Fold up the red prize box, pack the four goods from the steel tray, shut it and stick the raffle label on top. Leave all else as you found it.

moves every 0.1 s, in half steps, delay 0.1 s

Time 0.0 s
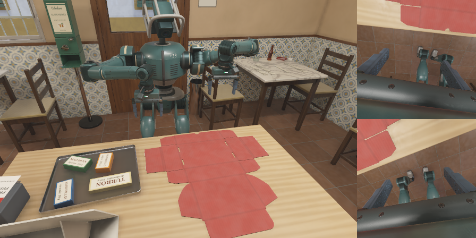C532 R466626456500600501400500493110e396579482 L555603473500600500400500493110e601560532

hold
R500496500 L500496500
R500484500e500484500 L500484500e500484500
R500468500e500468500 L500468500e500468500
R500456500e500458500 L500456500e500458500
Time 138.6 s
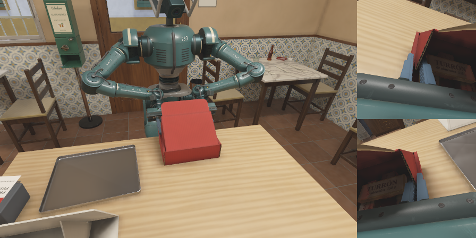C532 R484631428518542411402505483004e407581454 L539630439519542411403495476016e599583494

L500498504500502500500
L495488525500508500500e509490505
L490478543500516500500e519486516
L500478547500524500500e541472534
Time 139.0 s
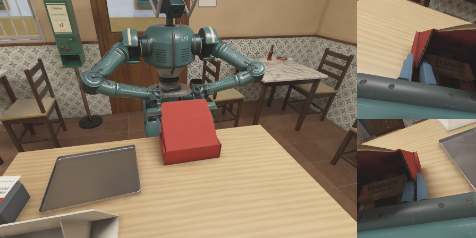C532 R484631428518542411402505483004e407581454 L539629442517542411402495479016e601581494

L514482539500534500500
L529488526500544500500
L537494515500550500500
L529498510500536500500e553464602
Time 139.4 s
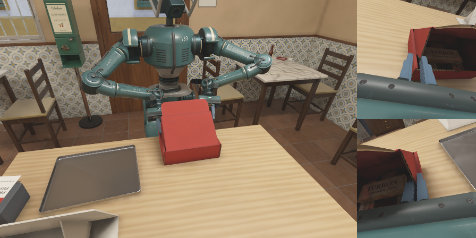C532 R484631428518542411402505483004e407581454 L541625450494542409400495504016e613573508

Le522508560
Le508532537
Le506534534
L503500499500500500500e502532532
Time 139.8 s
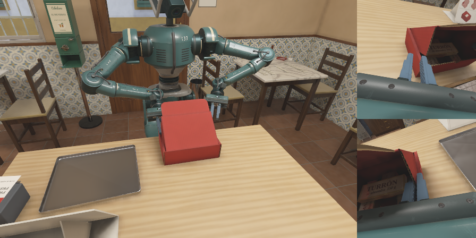C532 R484631428518542411402505483004e407581454 L545624451480542411402495520016e620572524

Le500530531
Le498530527
Le498530527
Le496530526
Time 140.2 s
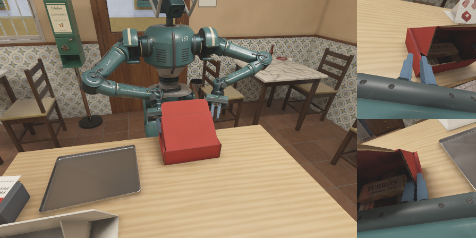C532 R484631428518542411402505483004e407581454 L545624451480542411402495520016e621578530

Le495528525
L497500501e495528525
Le493528524
Le492530525
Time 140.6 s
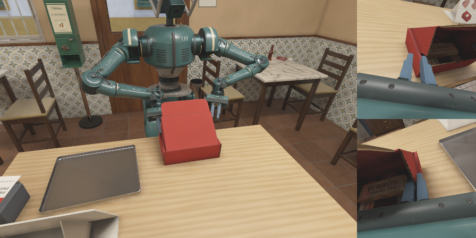C532 R484631428518542411402505483004e407581454 L545624451480542411402495520016e620585536

Le491532527
Le489532526
Le489530526
Le486532527
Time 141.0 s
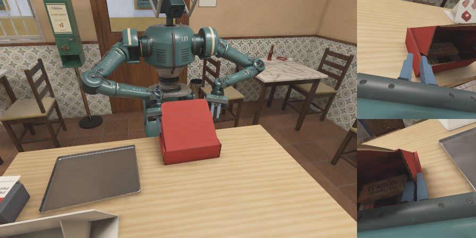C532 R484631428518542411402505483004e407581454 L545624451480542411402495520016e618591542

Le483534529
Le480536530
Le478536529
L500502500500500500500e474538529
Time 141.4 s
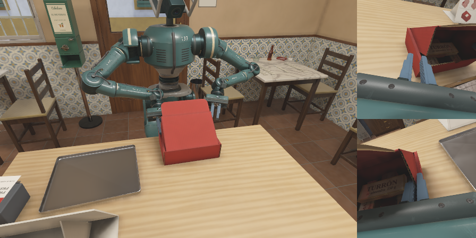C532 R484631428518542411402505483004e407581454 L545624451480542411402495520016e614599548

Le470542531
L498500499e464544532
Le460542532
Le458542531
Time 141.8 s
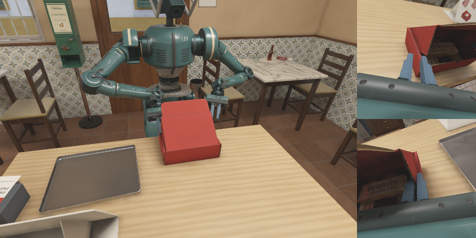C532 R484631428518542411402505483004e407581454 L545625451480542411402495520016e607607554

Le454542531
L499500502e450542529
L503498502502506501528e471520522
L514494504507522509500e545456503
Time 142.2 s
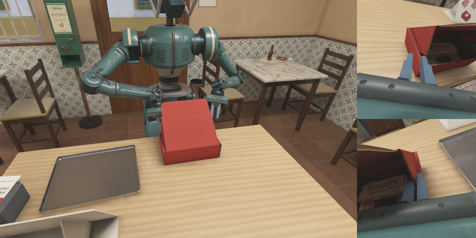C532 R484631428518542411402505483004e407581454 L545624451480542411402495520016e597616561

L523488504513530517500
L520484505524522530500
L511484504535510542500
L505482503541506545500
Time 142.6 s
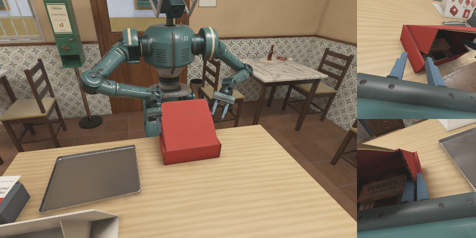C532 R484631428517542411402505483004e407581454 L548623452460547421408480535043e611601558

L502482504541506545500
L503482502541504545500
L501482503539504544500e502498485
L498482503541506545500
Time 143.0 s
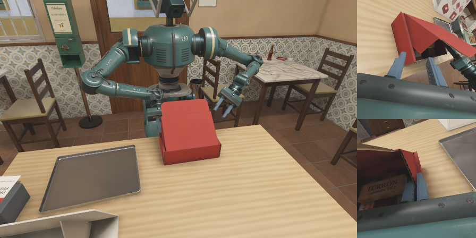C532 R484631428518542411402505483004e407581454 L549619453440551439423441526044e619587552

L497480505541506545500
L498480503539506544500
L498482503541506545500
L498482503541506545500
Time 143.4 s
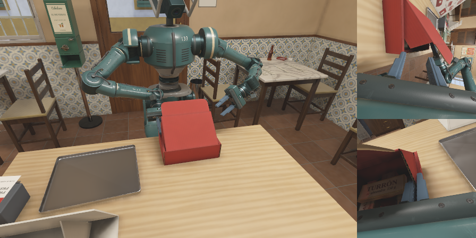C532 R484631428518542411402505483004e407581454 L549615454421544456449414506044e617592549

L500482504539506544500
L500482504539506544500
L498482503541504545500
L496486502541504545500
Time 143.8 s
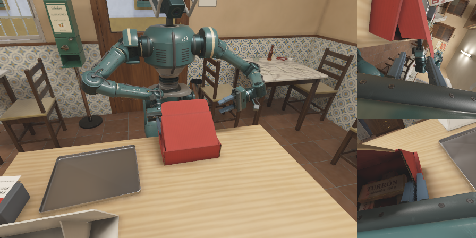C532 R484631428518542411402505483004e407581454 L549611455408525471480404480044e614598544

L493488500536506540500
L479488497528504531500
L464490495518502520500
L450494491508502510500
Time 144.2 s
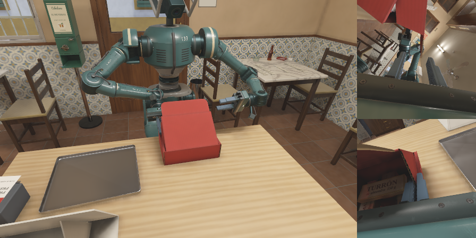C532 R484631428517542411402505483004e407581454 L547607455402504479507411454044e610604541

L440498487
L438500486e487512478
L446502489500498500460
L471502494500498500460
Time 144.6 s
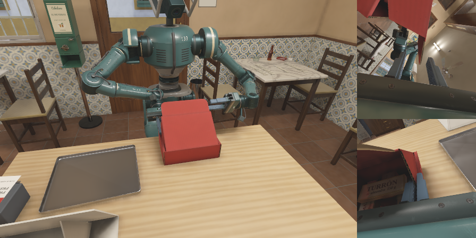C532 R484631428518542411402505483004e407581454 L535607452402500480510414451044e607608536

L491500499498500499460
hold
hold
L500502500
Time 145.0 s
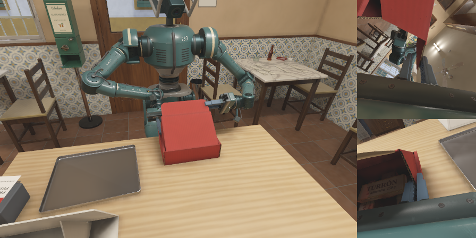C532 R484631428517542411402505483004e407581454 L531606452402500479510413451013e606609535

hold
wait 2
L499506502503500499500
hold
hold
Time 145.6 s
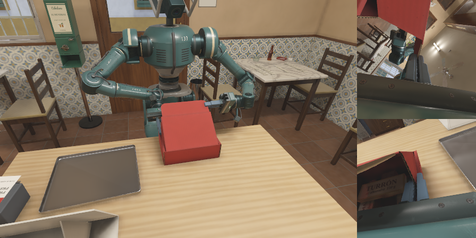C532 R484631428518543411402505483004e407581454 L531606451402500479510413452002e606609535

R498498499498502499511
hold
R500500500 L502504501
hold
R499498509500498500500
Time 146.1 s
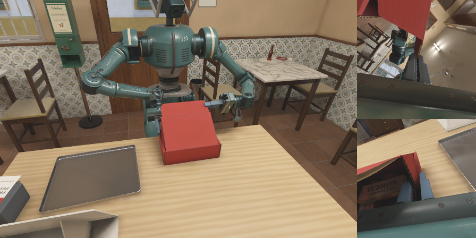C532 R483631428517542411401505484015e407582454 L531607452402500479510413451002e606609535

R494488529500490500500
R488480544500482500500e467480508
R480478542500472500500e448464518
R472484527500464500500
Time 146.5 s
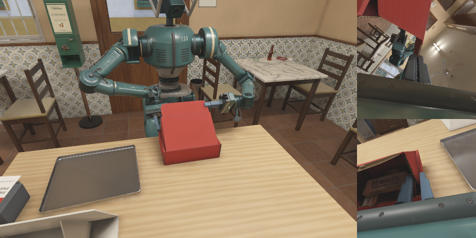C532 R482628433524542412403505477015e403580455 L531607452402500479510413451002e606609535

R464490509500456500500
R458494496501450503540
R457492490507446509540
R461486491513450513540e415448599 L501502498497500501500
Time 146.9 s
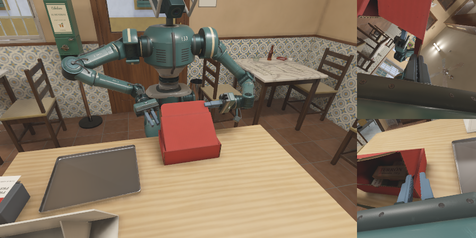C532 R475626436550542424415505447016e381568468 L531607452402500480510413451002e606609535

R476478490517466515533e454454561 L500506500488500497500e499502502
R487474490519478518500e490444517 L501510503477500496500e498502499
R493476491521484524500e509432493 L501512503471500494500e489514507
R493478491521486524500e522424483 L501512503469500493500
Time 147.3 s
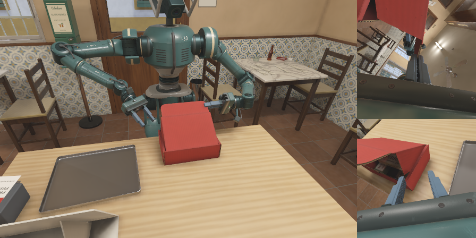C532 R468622434563556446433504426052e370556481 L531608452402500480508409459002e606609536

R493480491519488523500e521428485 L500510500471500494500
R493480491518488520500e524444487 L500510500473500495500
R496482495516488519500e523452488 L500508500475500495500
R496482495516488519500e527456486 L498508499475500495500
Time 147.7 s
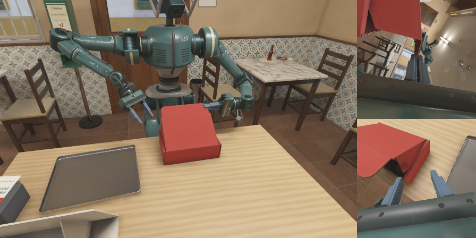C532 R467617432557573461440504420058e374541478 L531610453402500480504402478002e603612537

R498480496517486522500e525462485 L498510499471500494500
R509472501515476530500e532474475 L498514499458500491500
R520466510511462537500e540486464 L499520497444500488500
R538464523502452539500e551490454 L500522496437500488500
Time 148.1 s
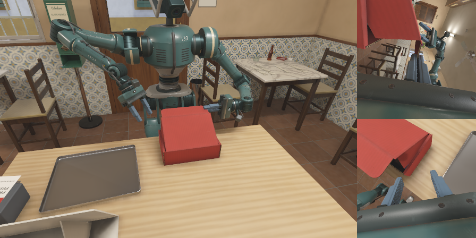C532 R467611431546586477449504414058e380533474 L531612453402501480499400501002e601614537

R553468532494446538500e561490448 L500520493437500488500
R559472533487444537500e578474451 L501520491438500486500
R562474532488444535500e593458458 L500520488438498486500
R567480528490450532500e603456464 L501518487438498486500
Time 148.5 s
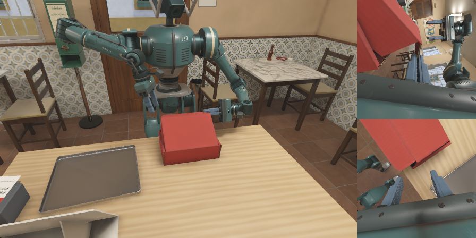C532 R477604437526596488488491401058e394530464 L531617452402500480491411545002e596619537

R571492521493460528500e610466468 L502516485438500486500
R578506514498478520500e611482471 L501514482440500487500
R587518506501492510500e609498474 L501512482444500488500
R591526501503500507500 L500508488465498493500
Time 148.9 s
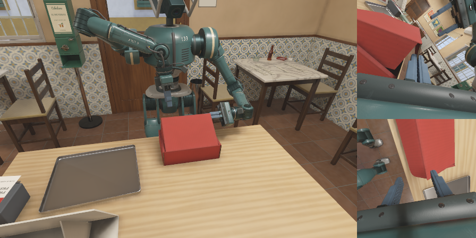C532 R493602442509599489520487403058e418522457 L532620449402500480484442580002e590623534

R590526498501502505500
R590528498501502505500 L498500499498500499500
R585528497501500505500e598526496 L500500500503500499500
R550524498501500503500 L499496506521500503500
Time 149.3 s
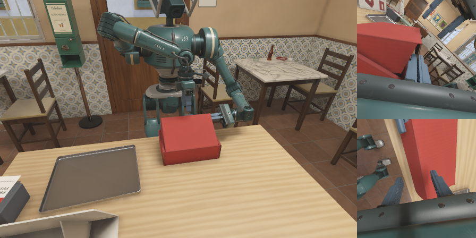C532 R514608443504600491520490403058e441527453 L532621447402500480482456588002e589624533

R517520499 L497490512544500508500
R500518496 L496486514554500511500
R498518496500500500500 L496486514554500511500
R499518497 L497486512554500511500
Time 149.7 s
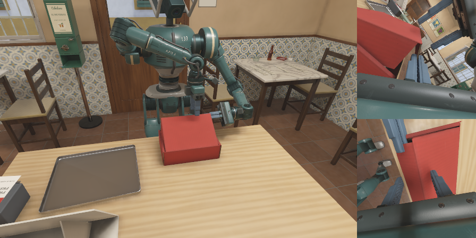C532 R520613442502600491520491403058e449530452 L531620449402500480485432572002e591622535

R501516498 L497484512551500512500
R501510498 L499490509531500507500
hold
hold
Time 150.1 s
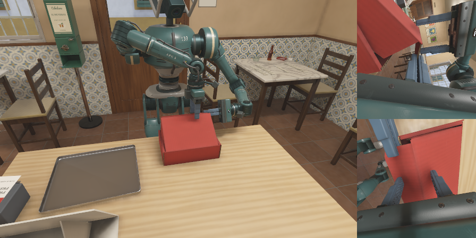C532 R520616442502600491520491403058e450532452 L531617452402501480490411544002e595620537

hold
L500498500502500501526
L501498498506500501500
L502496497508502502500
L505498499508502502500
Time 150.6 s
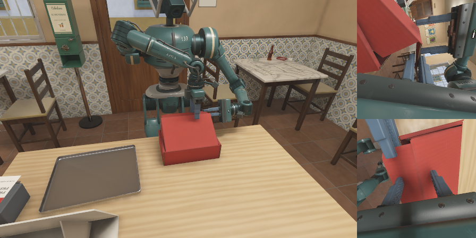C532 R520616442502600491520491403058e450532452 L531616452402500480491410542014e595619537

L526500504e516486505
L550500509
L564500510
L563502500504500498500
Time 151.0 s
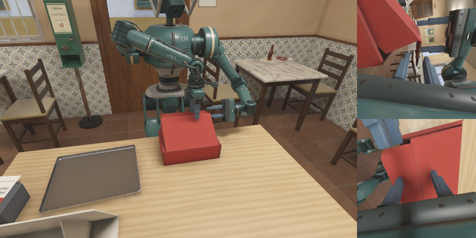C532 R520616442502600491520491402058e450532452 L537616452402500481492408539028e598617538

L557508467513496487500
L549514434522494478500
L544518419527494474500
L540520414526494471472
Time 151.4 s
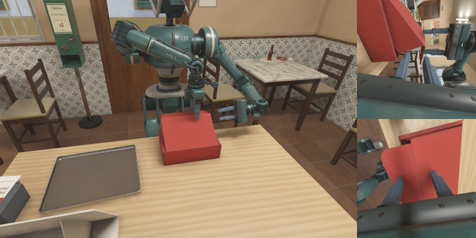C532 R520616442502600491520491402058e450532452 L549618446403511479483406530028e602612533

L533522413527494470500
L526528413526492471500
L512538414525492473500
L497546419524494475500
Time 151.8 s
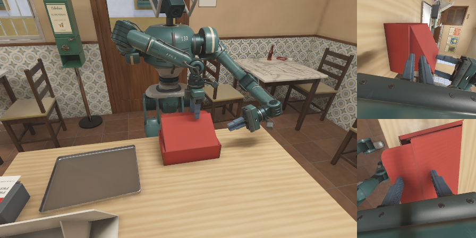C532 R520616442502600491520491402058e450532452 L557623426409535479462408509006e601604513

L485550419522494476500
L475552425521494477500
L451546442515496483500
L426538460505498491500
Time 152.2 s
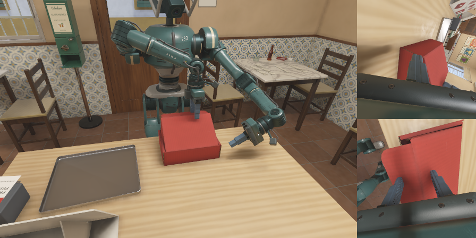C532 R520616442502600491520491402058e450532452 L555634409417554484447416491000e589596492

L412532475
L411526484
L430520496e484516504
L456512507
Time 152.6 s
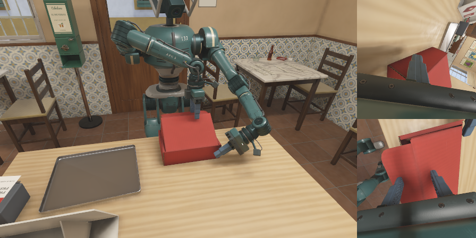C532 R520616442502600491520491402058e450532452 L537641403420557485444418489000e577597485

L477506514
L486504515
L494502510
L497500505
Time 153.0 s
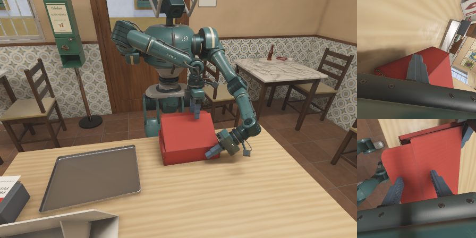C532 R520616442502600491520491402058e450532452 L530642405420557484444418489000e578600488

hold
hold
R501506491483502497497
R501510482469502493494
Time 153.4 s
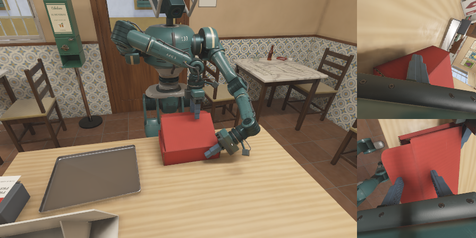C532 R520616442502599490520490403058e450532452 L530642406420557485444418489000e579600488

R503510476466500494500e514470515
R505510473468500495492e520474517 L500500500
R504514474468500495500
R502520480466500494497
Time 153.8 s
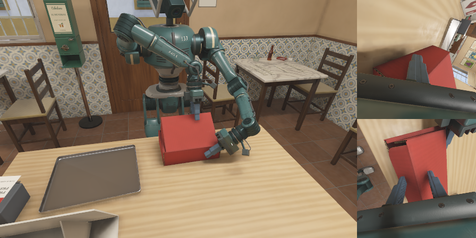C532 R521618437507594467519466408046e453527455 L530642406420557484444418489000e579600488

R500526493466500494500
R497530501466500494500e537510508
R498532503466502494500e530528497
R498530503471502494500e523544488
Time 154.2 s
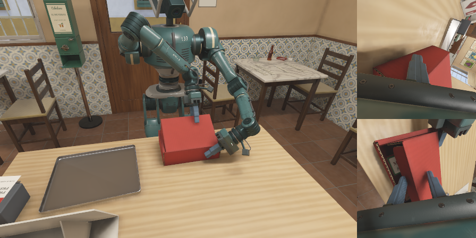C532 R521623437511583445517444419043e459526457 L530642406420557484444418489000e579600488

R499518502483500497500
hold
hold
R498506503512500503508
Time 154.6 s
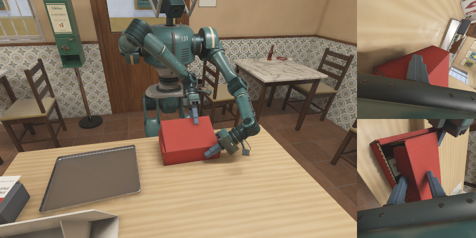C532 R521626438513577437515436425043e462531456 L530642406420557484444418489000e579600488

R497510510526500506516
R497512512531502507500
R497510512532502505507
R498512515534500506500
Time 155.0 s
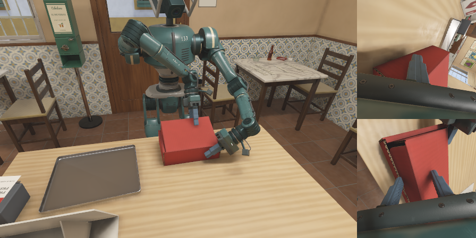C532 R521628440509587452517451414063e459532454 L530642406420557484444418489000e579600488

R496514514534498506500
R497516512534498506500
R498516511532500505500
R499520509526500506500
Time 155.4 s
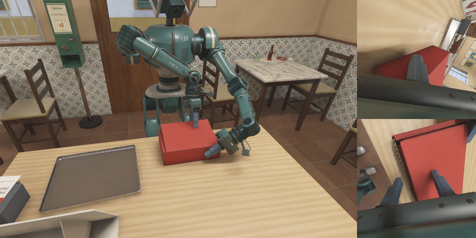C532 R520630443506597475519474405063e454536451 L530642406420557484444418489000e579600488

R499524509519500504500e501524494
R499522506511500502500
R500518504
R499514502
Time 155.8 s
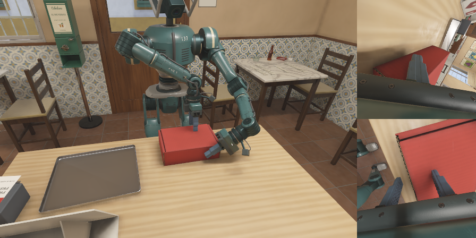C532 R520634444503599486519485403063e453541450 L530642406420557484444418489000e579600489

R499514502
hold
R499504502502500501500
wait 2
R499484502 L512494488
